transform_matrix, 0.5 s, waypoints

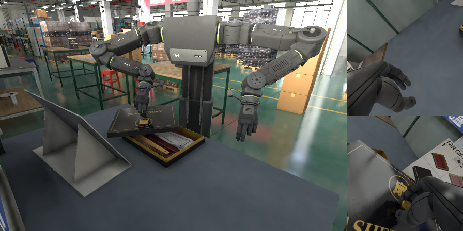R 367 -132 111, 3 1 -100, 99 15 3, 11, tips 13 27 104, 20 50 105, 5 51 105, -9 36 47, -19 35 43. L 444 311 122, 0 0 -100, -100 0 0, 22, tips 13 -22 105, 20 -56 106, 5 -57 105, -9 -34 55, -18 -33 50. Base. Camera 1098 302 478, -85 -33 -41, -36 93 0
right matrix: -0.150 0.988 0.031 0.367 0.989 0.149 0.010 -0.132 0.005 0.033 -0.999 0.111; gripper: 0.011; thumb: 0.013 0.027 0.104; index: 0.020 0.050 0.105; middle: 0.005 0.051 0.105; ring: -0.009 0.036 0.047; little: -0.019 0.035 0.043
left matrix: -0.002 -1.000 0.001 0.444 -1.000 0.002 -0.001 0.311 0.001 -0.001 -1.000 0.122; gripper: 0.022; thumb: 0.013 -0.022 0.105; index: 0.020 -0.056 0.106; middle: 0.005 -0.057 0.105; ring: -0.009 -0.034 0.055; little: -0.018 -0.033 0.050
base: 0.000 0.000 0.000

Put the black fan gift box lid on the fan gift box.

right matrix: 0.165 0.986 0.030 0.381 0.986 -0.165 -0.006 -0.069 -0.001 0.031 -1.000 0.112; gripper: 0.000; thumb: 0.013 0.033 0.102; index: 0.019 0.047 0.104; middle: 0.005 0.047 0.103; little: -0.018 0.035 0.043
left matrix: -0.002 -1.000 0.001 0.444 -1.000 0.002 -0.002 0.311 0.002 -0.001 -1.000 0.122; gripper: 0.021; thumb: 0.013 -0.023 0.104; middle: 0.005 -0.056 0.105
